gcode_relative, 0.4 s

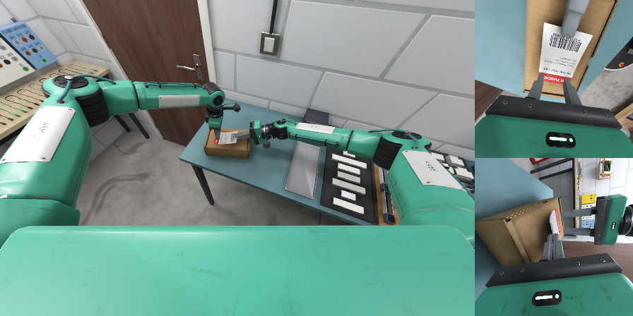R 639 -5 94, 11 93 -34, 4 34 94, 0. L 652 91 100, -1 1 -100, -100 7 1, 40. Base. Head 0 56. Camera 128 -1 670, 56 0 -83, 0 -100 0

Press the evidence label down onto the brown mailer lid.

T2 G91 G1 X0.0 Y-2.0 Z-16.4 A0.0 B-0.4 C-1.5 S39.8
